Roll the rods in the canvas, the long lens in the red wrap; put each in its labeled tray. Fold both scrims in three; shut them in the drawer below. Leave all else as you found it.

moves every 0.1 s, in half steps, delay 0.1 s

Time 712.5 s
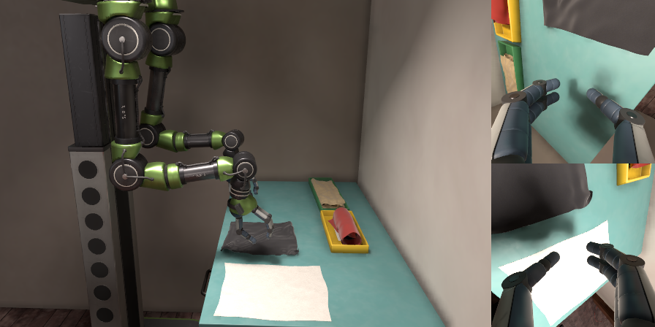C517 R512649550549587489584450479040t500471645i512528647m488528647e413594549 L503651647553585506416553491040t500529646i512472646m488472646e405592664

hold
E498500
E485500
E460499
E427497
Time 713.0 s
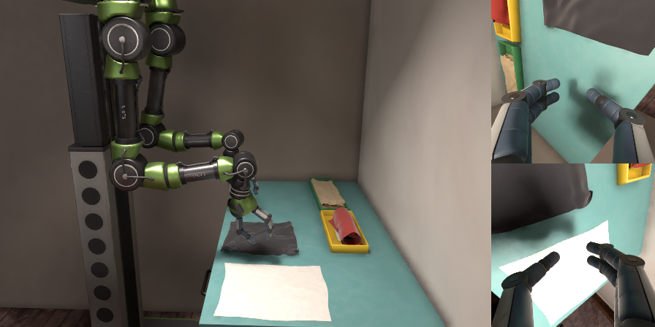C517 R512649550549587488584450479040t500471645i512528647m488528647e413594549 L503651647553585506416553491040t500529646i512472646m488472646e405592664

E395496
E369495
E352494
E345494
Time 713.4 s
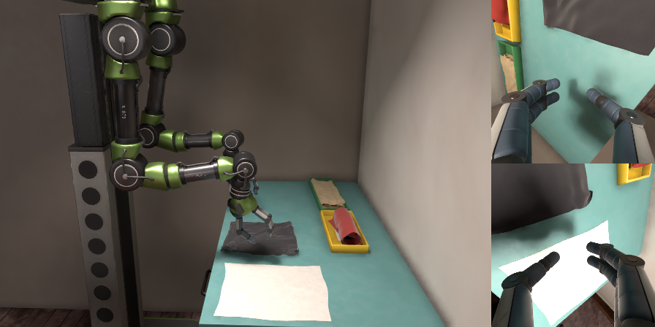C517 R512649550549587488584450479040t500471645i512528647m488528647e413594549 L503651647553585506416553491040t500529646i512472646m488472646e405592664

E349494
E364495
E389496
E422497
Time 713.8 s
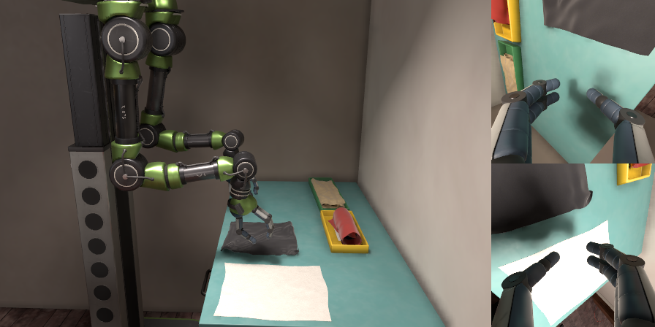C517 R512649550549587488584450479040t500471645i512528647m488528647e413594549 L503651647553585506416553491040t500529646i512472646m488472646e405592664

hold
hold
hold
hold
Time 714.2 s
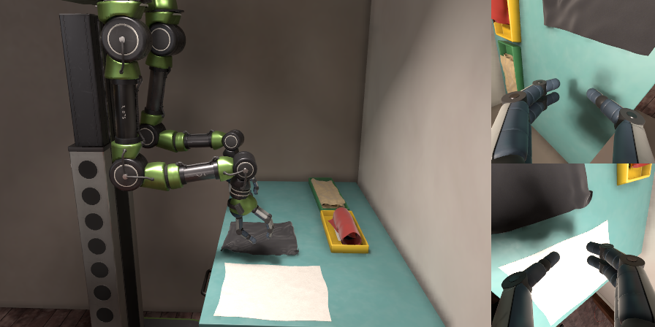C517 R512649550549587488584450479040t500471645i512528647m488528647e413594549 L503651647553585506416553491040t500529646i512472646m488472646e405592664

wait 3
E504500
E520501
E547502
E579503
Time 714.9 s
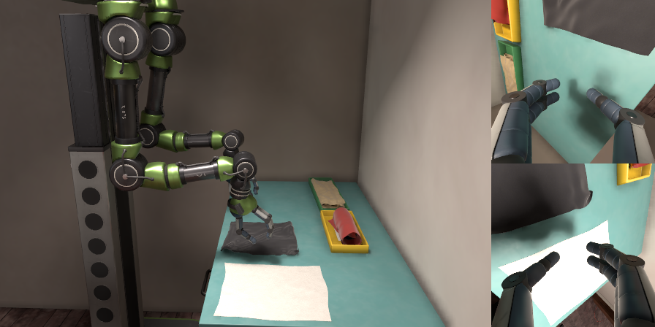C517 R512649550549587488584450479040t500471645i512528647m488528647e413594549 L503651647553585506416553491040t500529646i512472646m488472646e405592664

E610504
E635504
E652505
E660505
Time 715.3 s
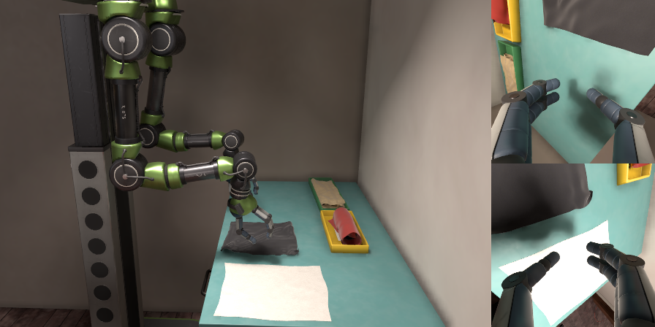C517 R512649550549587488584450479040t500471645i512528647m488528647e413594549 L503651647553585506416553491040t500529646i512472646m488472646e405592664

E659506
E647505
E627505
E598503
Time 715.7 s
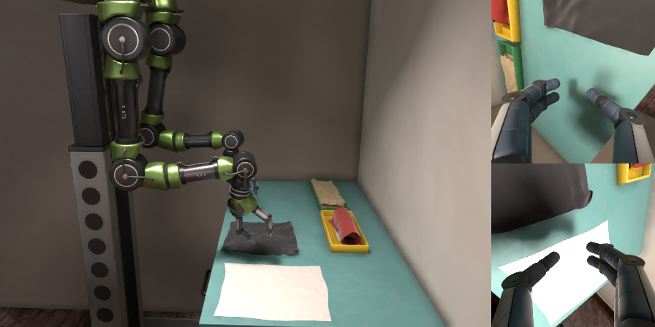C517 R512649550549587488584450479040t500471645i512528647m488528647e413594549 L503651647553585506416553491040t500529646i512472646m488472646e405592664

E564502
hold
hold
hold
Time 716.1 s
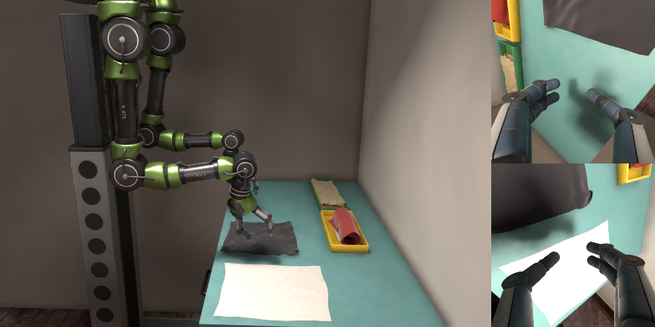C517 R512649550549587488584450479040t500471645i512528647m488528647e413594549 L503651647553585506416553491040t500529646i512472646m488472646e405592664

hold
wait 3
B497499500
B489497500
B479495500
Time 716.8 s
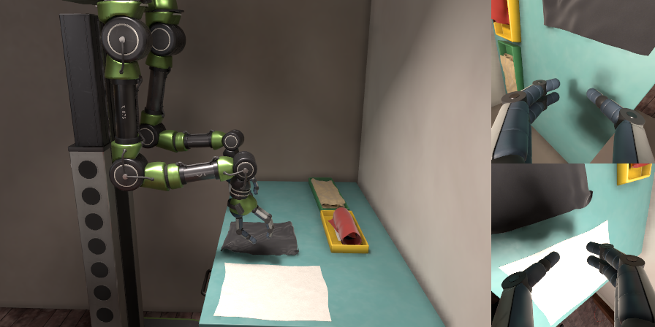C517 R511650549548587488584450479040t500471645i512528647m488528647e411594548 L503651646552585506416553491040t500529646i512472646m488472646e403592664

B468492500
B458490500
B449487501
B443486501
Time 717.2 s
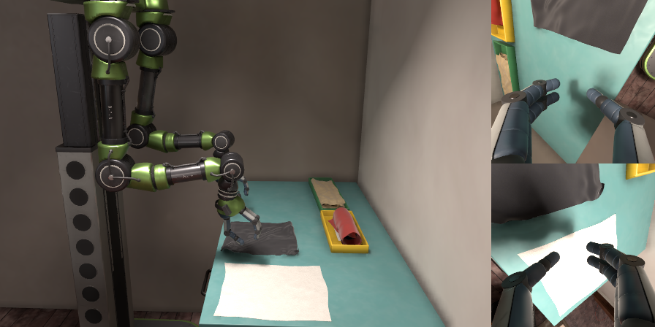C517 R496649547548587488584450479040t500471645i512528647m488528647e394594545 L488651644552585506416553491040t500529646i512472646m488472646e386592661

B438484500
B435484500
B434483501
B434484501
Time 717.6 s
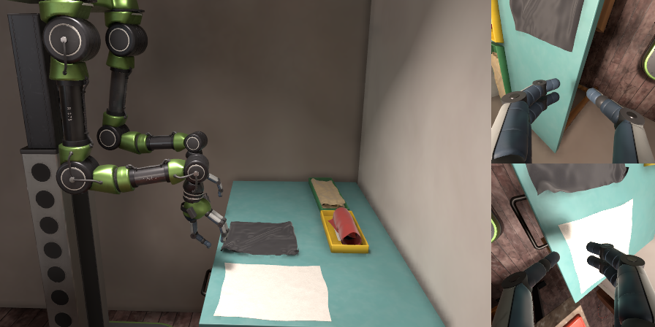C517 R469649542549587489584450479040t500471645i512528647m488528647e367594540 L461651639553585506416553491040t500529646i512472646m488472646e359592656

B436484500
B440485500
B446486500
B453489500
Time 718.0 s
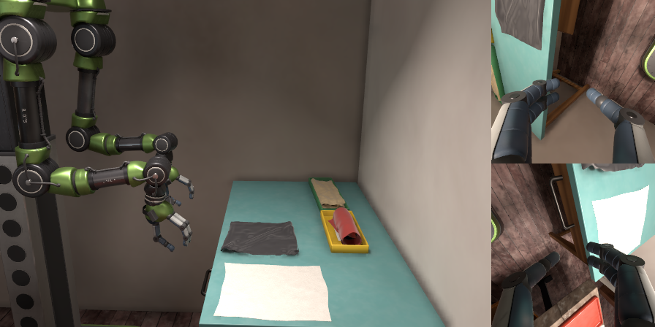C517 R442649537549587489584450479040t500471645i512528647m488528647e342594535 L434651634553585506416553491040t500529646i512472646m488472646e333592651

B462491500
B472493501
B483495501
hold
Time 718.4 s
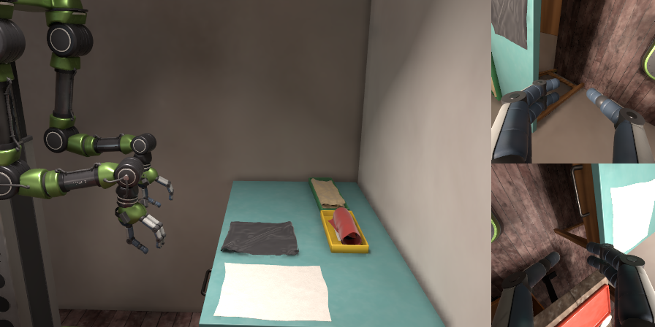C517 R427649534549586489584450480040t500471645i512528647m488528647e329594533 L418650631553585506416553490040t500529646i512472646m488472646e320592649

hold
hold
hold
hold
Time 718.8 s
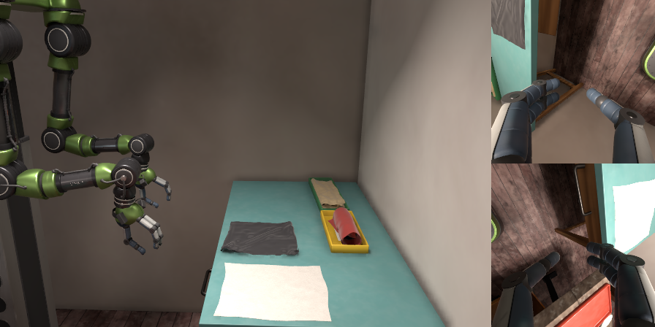C517 R428650534549587489584450480040t500471645i512528647m488528647e329594533 L419651631552585506416553490040t500529646i512472646m488472646e320592649

hold
R498508508500498496500t500501500
R505520518497496490500t500505499i500496499m500496499
R514542533497494482500t500502500i500498500m500498500
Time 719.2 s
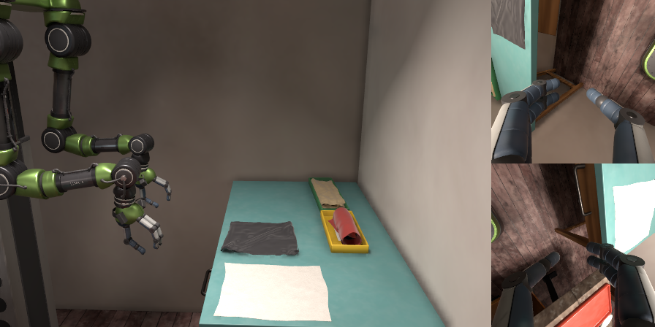C517 R427650535550586489584449480040t500471645i512528647m488528647e328594533 L418651631553585506416553490040t500529646i512472646m488472646e320592649

R520556543495492474500t500505499i500496499m500496499
R527566549494490468500t500499500i500500501m500500501
R529568550494488466500
R533568546494488464500t500498501
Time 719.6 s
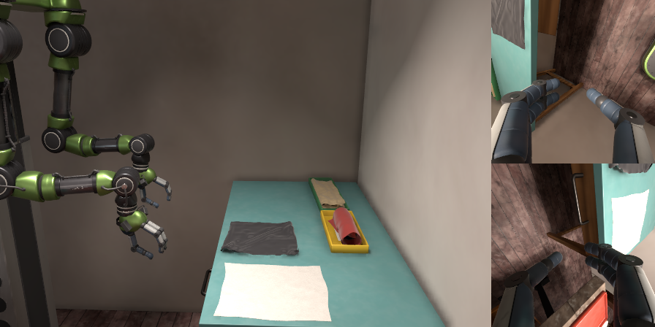C517 R432659542562578489576437486034t500475645i512525646m488526646e326594532 L419651631553585506416553490040t500529646i512472646m488472646e320592649

R536568542496488466500
R540568538496488468500
R544568534498490472500
R550568531499492474500
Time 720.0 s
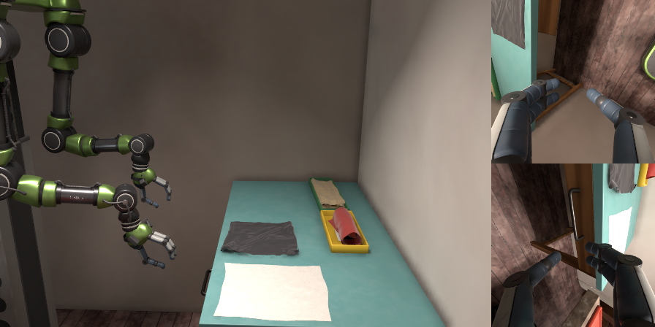C517 R439671549576564491564424492036t500473646i512526647m488526647e329594532 L418651631553585506416553490040t500529646i512472646m488472646e320592649

R556566527499494476500
R559564525499494478500
R561562521499494478500
R551550515499494482500
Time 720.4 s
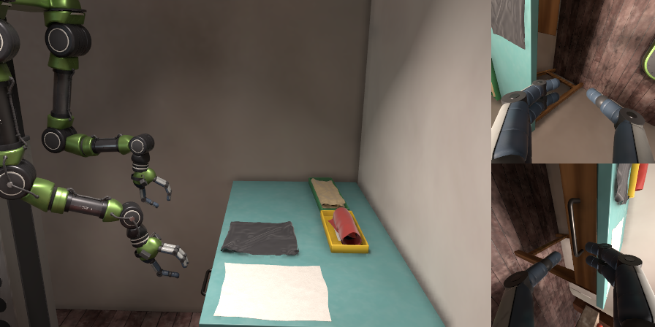C517 R448682553584553493553415495036t500473646i512526647m488526647e341595535 L419651631553585506416553490040t500529646i512472646m488472646e320592649

R539536510499496486500
R520518505
hold
R500502500
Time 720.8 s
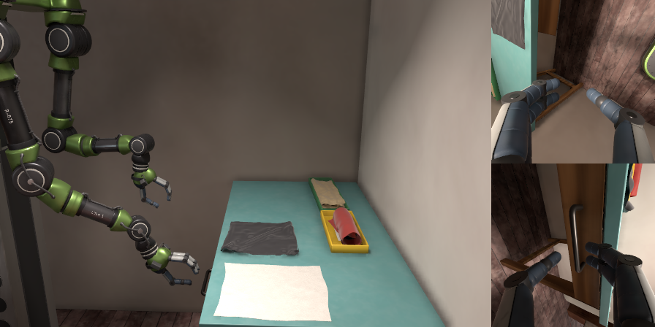C517 R455688555588546495546411497036t500473646i512526647m488526647e348594537 L419651631553585506416553490040t500529646i512472646m488472646e320592649

hold
hold
hold
hold
hold
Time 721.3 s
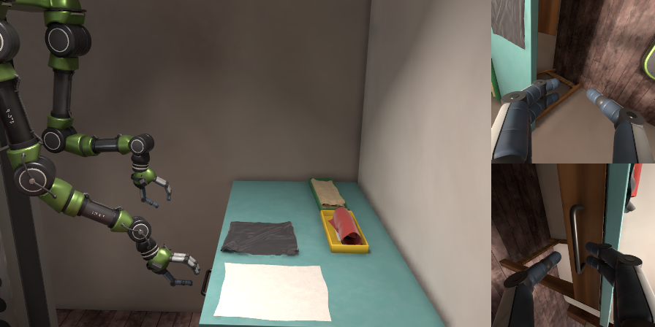C517 R455688555588547495546412497036t500473646i512526647m488526647e349594537 L419651631553585506416553490040t500529646i512472646m488472646e320592649

R500498500
hold
R502500500
hold
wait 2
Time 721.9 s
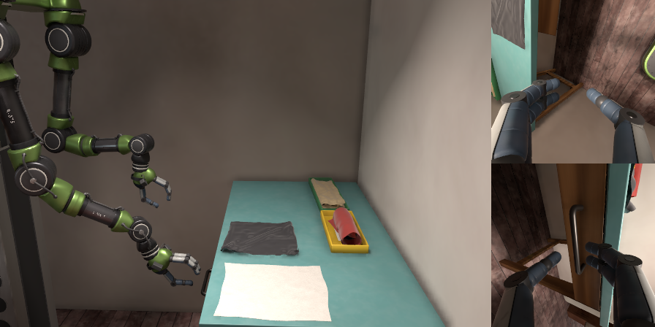C517 R456688555588547495546411497036t500473646i512526647m488526647e349594538 L419651631553585506416553490040t500529646i512472646m488472646e320592649

hold
R502500500
R508504500
R520508499
R528512496
